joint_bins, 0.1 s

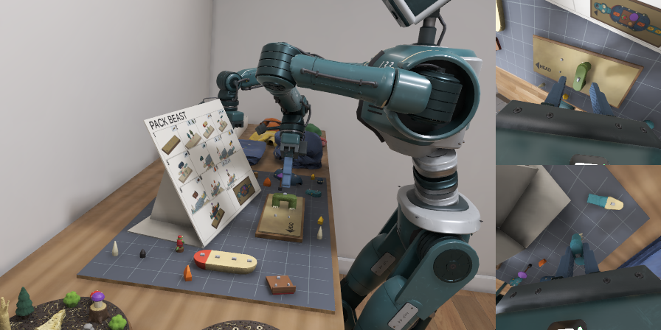R joints 91 37 -100 80 -88 81 -8, 541 -215 110, 0 1 -100, 78 -63 0, 18. L joints 98 0 -112 103 -83 90 100, 328 19 91, 0 40 -91, 1 -91 -40, 46. Torso joints 410. Base. Camera 284 1174 461, 12 -95 -28, -99 -15 7

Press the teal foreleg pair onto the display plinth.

134 129 131 129 131 135 128 0 133 134 132 135 129 129 123 122 128 128 128 128
